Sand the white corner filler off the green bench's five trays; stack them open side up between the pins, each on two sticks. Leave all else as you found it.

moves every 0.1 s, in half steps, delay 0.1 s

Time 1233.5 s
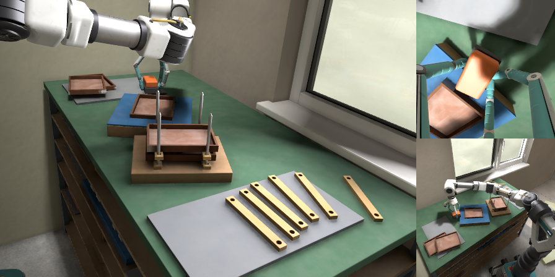C525 R458602570496600493594506532035t500457699i504513694m495514694e477541487

R493496509502474502500
R494496505
hold
R498496498500498500500
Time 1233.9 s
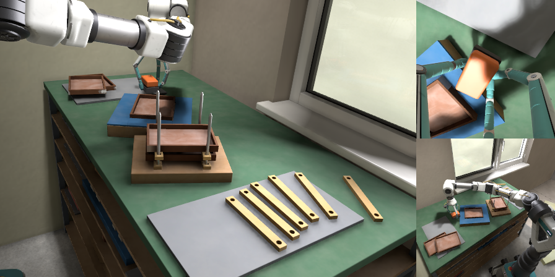C525 R457602572496600493589507545035t500457699i504513694m495514694e476541489

hold
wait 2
R476494482490490495500t500535492i490481493
R457494464481480492500
R451494442483480491500
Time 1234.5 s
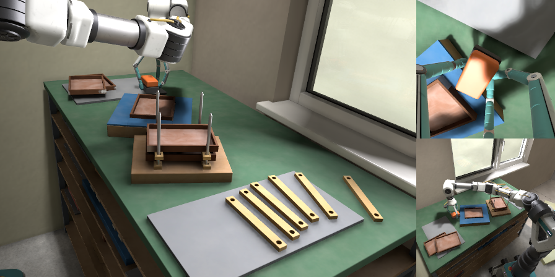C525 R456602571497600491588507547035t500457699i504513694m495514694e475541489

R466496431489488493500
R505496445
R541500470
R565504490
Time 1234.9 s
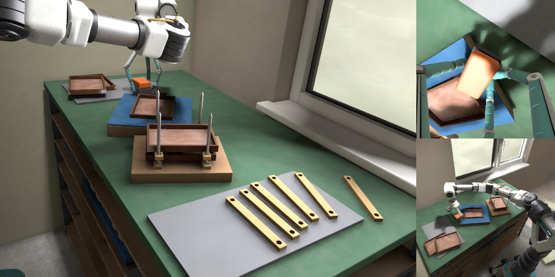C525 R451602562502599485584506554035t500457699i504514694m496514694e476541488

R566506500
R514498519
R453492532
R429490510
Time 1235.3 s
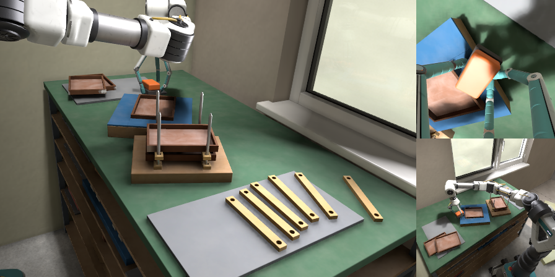C525 R460603562502599484584507553035t500457699i504514694m495513694e478540486

R451492474
R521498464
R569502482
R536500519
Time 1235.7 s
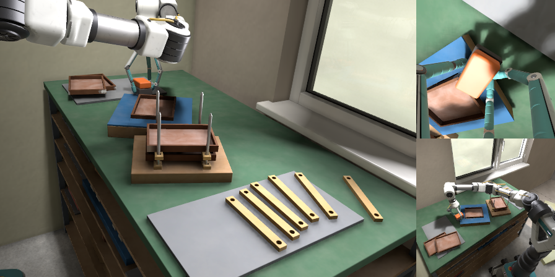C525 R452602561503599484584507554035t500457699i504514694m495513694e477541488

R475496532
R441490509
R455490474
R521498464
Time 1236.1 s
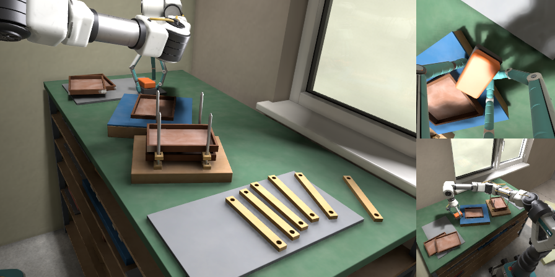C525 R453602565502599483584507554035t500457699i504514694m495513694e475541490

R569502482
R536502517
R475496532i490480493
R439490510
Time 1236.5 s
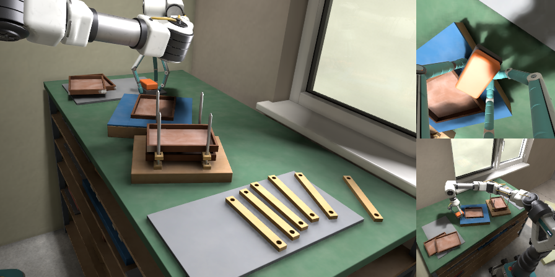C525 R459603562502599484584507553035t500457699i504514694m495513694e478540487

R456490476
R521496464
R569502482
R536502517
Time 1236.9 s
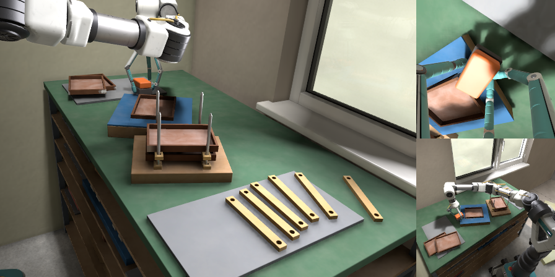C525 R453602561503599484584507554035t500457699i504513694m495513694e477540488

R475498532
R439490510
R456490476
R521496464
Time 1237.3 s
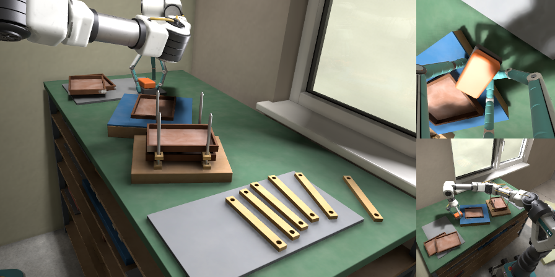C525 R453602565502599483584507554035t500457699i504513694m495513694e475540490

R569502482i491479493
R536500517
R475496532
R439490510
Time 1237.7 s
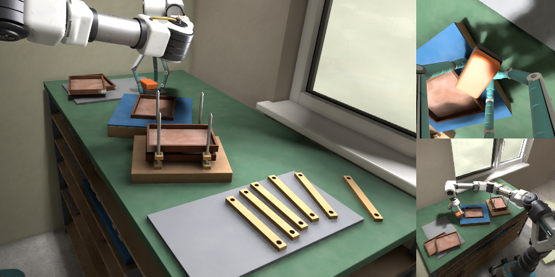C525 R459603562502599484584507553035t500457699i504513694m495513694e478540487

R456492476e501514494
R521498464
R569502482
R536500517
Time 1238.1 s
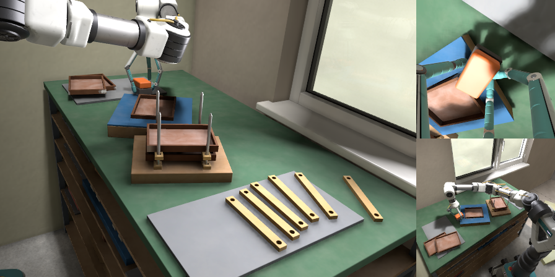C525 R452602561503599484584507554035t500457699i504513694m495513694e477541488

R475496532
R441490509
R454490476
R521498464
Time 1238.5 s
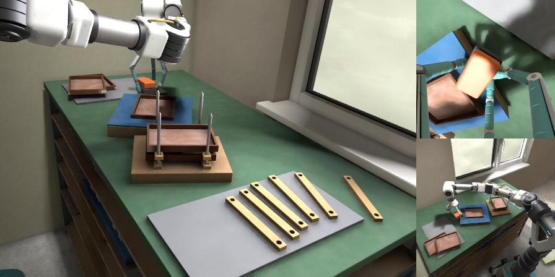C525 R453602565502599483584507553035t500457699i504513694m495513694e475541490

R569502482
R538502517
R477498532
R439490510
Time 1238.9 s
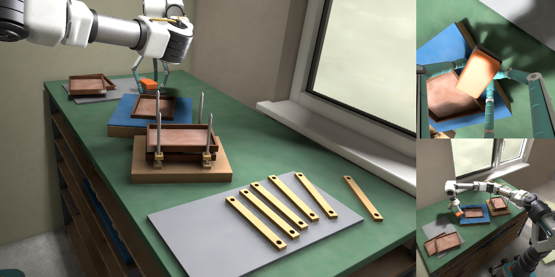C525 R459603562502599484584507553035t500457699i504513694m495513694e478540487

R454490476
R519496464
R569502482
R538500517
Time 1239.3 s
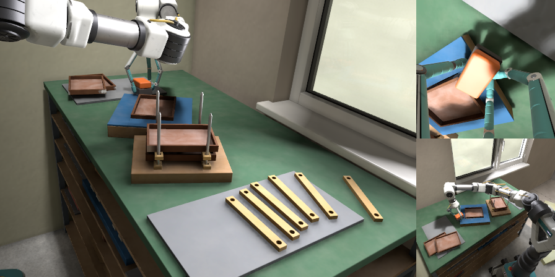C525 R452602561503599484584507554035t500457699i504513694m495513694e477541488

R477498532
R441490509
R454490476i492479493m510475492
R519496464
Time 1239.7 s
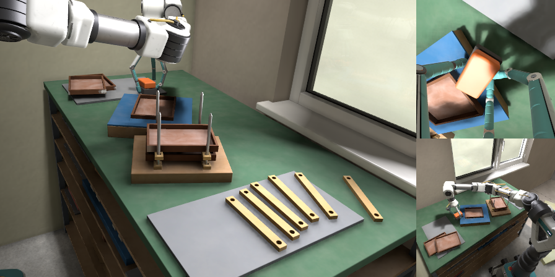C525 R454602565502599483584507553035t500457699i504513694m495513694e475541490

R566502480
R535502513
R474498524
R441490509
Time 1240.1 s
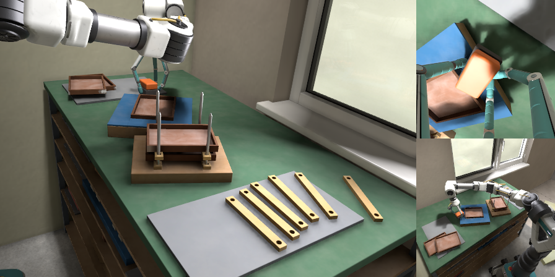C525 R458603562502599484584507553035t500457699i504513694m496513694e478540487

R453490486
R501496472
R540504478
R549500508
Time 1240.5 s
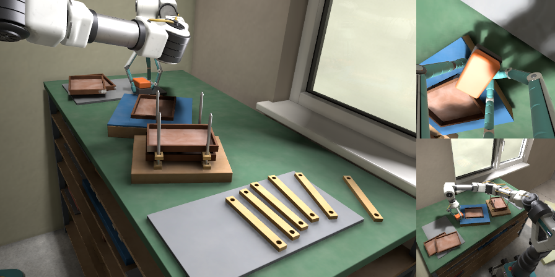C525 R452602562503599484584507554035t500457699i504513694m496513694e476541488

R540496522
R517490513
R503492490
R512498477
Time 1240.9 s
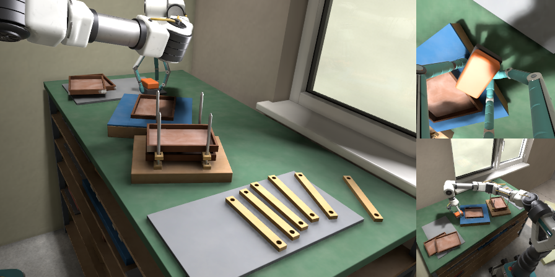C525 R459602564502599483584507553035t500457699i504513694m496513694e476540488

R524502482502502502500
R510500525510510505500
R481496562517518509500
R470492565517518509500
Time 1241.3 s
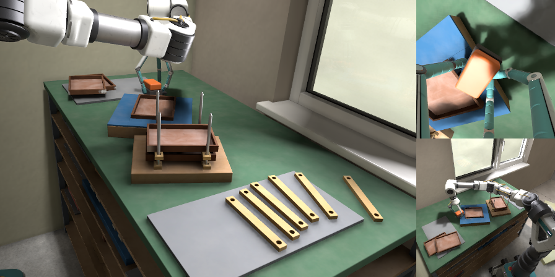C525 R461603562501599485585507552035t500457699i504513694m496513694e479540486

hold
R491494513
hold
Ri493478493m509476491
